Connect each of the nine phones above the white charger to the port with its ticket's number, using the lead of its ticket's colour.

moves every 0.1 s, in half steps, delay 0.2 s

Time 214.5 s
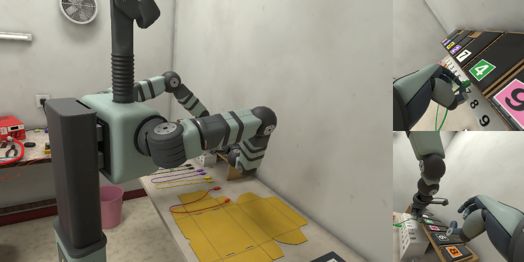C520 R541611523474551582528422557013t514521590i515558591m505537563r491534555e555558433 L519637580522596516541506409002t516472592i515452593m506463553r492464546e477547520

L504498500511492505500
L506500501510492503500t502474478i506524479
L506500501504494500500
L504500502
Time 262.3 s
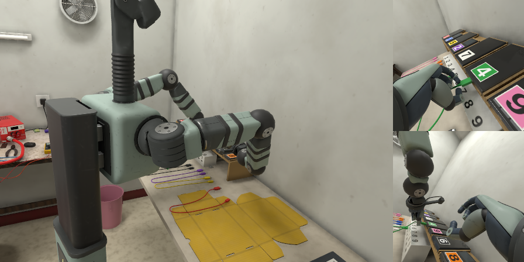C520 R544611526463550578519421559013t514521591i514558591m505536562r492534556e554561435 L519639579544587523546500411003t508470589i516446593m505462553r492464547e474546525

Lt504503501i499502500m500500505r500502505
Lt505498501m500501508r500501507
Lt504495500i500505499r500501505
Lt503496500i501506499
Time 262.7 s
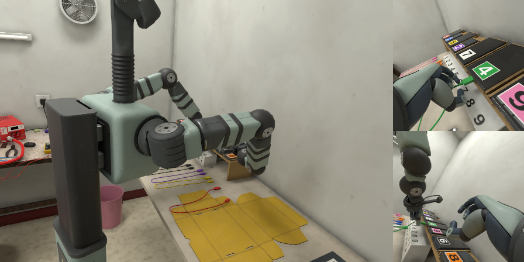C520 R545611526463550578519421559013t514521591i514558591m505536562r492534556e554561435 L518639579544587523545500411007t511474590i515446592m505463557r492466551e473545525

hold
Lt500499500i500504500
Lt500501500i499500500
Lt500500499i500503499r500500499
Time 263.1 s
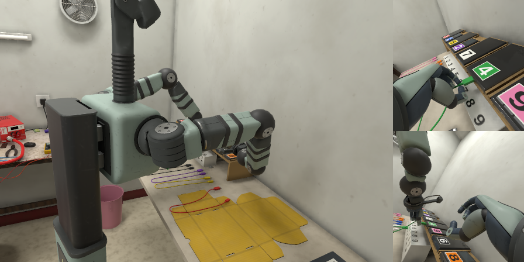C520 R544611526463550578519422559013t514521591i514558591m505536562r492534556e554561435 L518639579544587523545500411000t515470590i515450592m505464562r492466555e473545525

Lt500497498i501506497m500500498r500500498
Lt501493497i502509496m500500497r500500497
hold
Lt501494497i501506497m500500497r500500498
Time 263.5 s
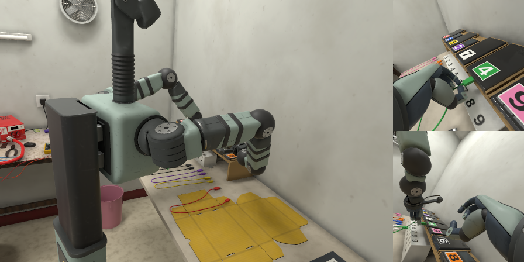C520 R545611526463550578519422559013t514521591i514558591m505536562r492534556e555561435 L518639579544587523545500411000t515468589i516454591m505464561r492466554e473545525

Lr500500498
Lt500495498i500505498m500500497r500500498
Lt501496498i501504498r500500498
Lt501497499i501504499m500500497r500500498
Lt500498499i500502499r500499498
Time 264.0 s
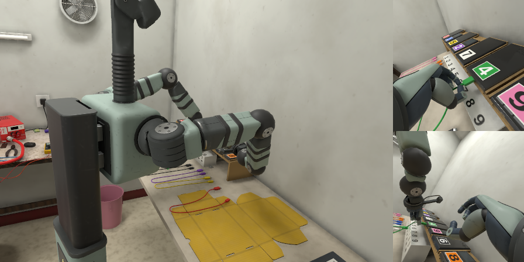C520 R545611526463550578519421559013t514521591i514558591m505536562r492534556e555561435 L518639579544587523545500411000t515468589i516455591m505464557r492466551e473545525

L499502502t500499500i500502500m500499499
L498506504m500499501r500499500
L500504504t500499500i500501500m500500503r500500502
L503500504m500500503r500500503
L504498502m500500503
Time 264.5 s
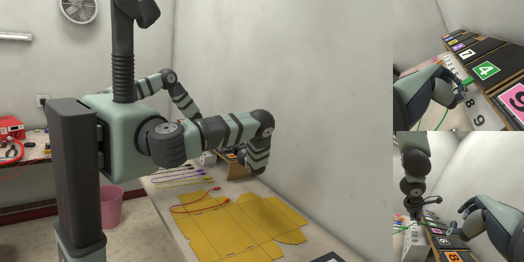C520 R544611526463550578519421559013t514521591i514558591m505536562r492534556e555561435 L518640579544587523545500411000t515469590i516455592m505463555r492465549e473546526

L506498501r500500502
L508498502t501499500m500500502
L508498502m500500502r500500502
L511498501i500501500
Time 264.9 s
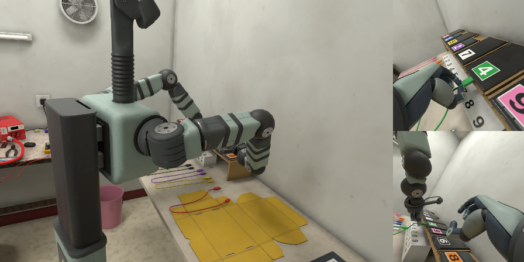C520 R544611526463550578519421559013t514521591i514558591m505536562r492534556e554561435 L519640580544587523546500411000t514469590i516454592m505463558r492465552e473546526

L513498502
Lt501500500m500500501
hold
hold
